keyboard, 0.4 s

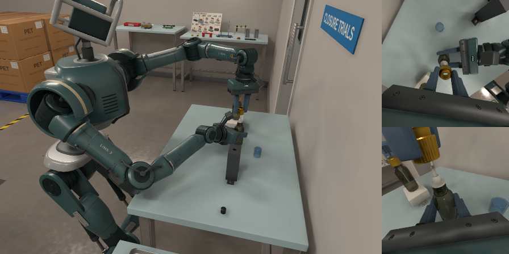R 216 552 988, 73 30 61, 64 1 -77, 39. L 205 443 981, 0 100 1, -97 0 -26, 29. Base. Camera 1456, 1 47 88, 100 -2 0

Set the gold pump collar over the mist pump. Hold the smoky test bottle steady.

R> x8 L> d2 f5 w1 x7
